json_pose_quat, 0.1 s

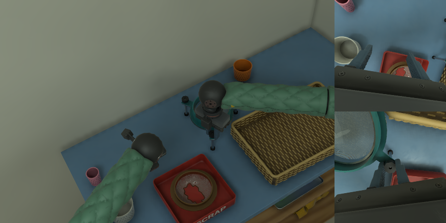R 854 -127 96, 0 0 -100, -93 -37 0, 24. L 825 139 169, 41 -6 -91, 5 -99 9, 80. Camera 108 327 1288, 59 -23 -77, -47 -88 -9
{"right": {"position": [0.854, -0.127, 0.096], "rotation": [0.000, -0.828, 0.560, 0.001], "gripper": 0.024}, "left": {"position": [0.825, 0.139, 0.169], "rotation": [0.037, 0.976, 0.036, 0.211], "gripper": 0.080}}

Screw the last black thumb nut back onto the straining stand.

{"right": {"position": [0.858, -0.130, 0.097], "rotation": [0.000, -0.829, 0.559, 0.001], "gripper": 0.000}, "left": {"position": [0.826, 0.139, 0.168]}}
